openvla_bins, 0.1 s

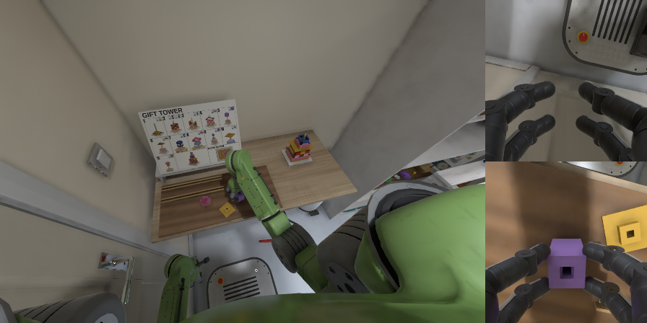R -14 151 761, 0 60 80, -88 39 -29, 29, tips 19 -21 147, 18 23 147, -18 23 146, -18 -22 146. L -225 525 771, 0 60 80, 43 73 -54, 21, tips 18 18 146, 18 -18 147, -18 -18 147, -18 18 147. Base. Head -14 53. Camera 1623, 0 -60 -80

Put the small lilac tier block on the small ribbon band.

128 123 121 128 128 128 28 128 128 128 128 128 128 128 128 128 128 128 128 128 128 128 128 128 128 42 128 128 128 128 128 128 128 128 128 128 128 128 128 128 128 128 128
